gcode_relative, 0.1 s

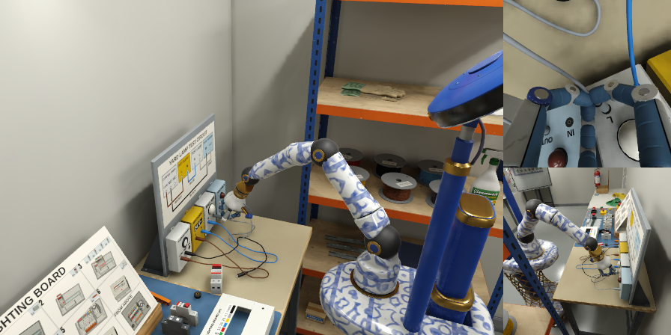R 676 -148 69, 45 1 -89, 74 55 38, 0, tips 0 0 131, 9 5 131, -8 6 131. Base. Camera 119 1094 1013, 30 -84 -46, -94 -34 1

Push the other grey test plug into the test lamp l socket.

G91 G1 X3.1 Y0.0 Z0.1 A0.0 B0.0 C0.0 S15.8
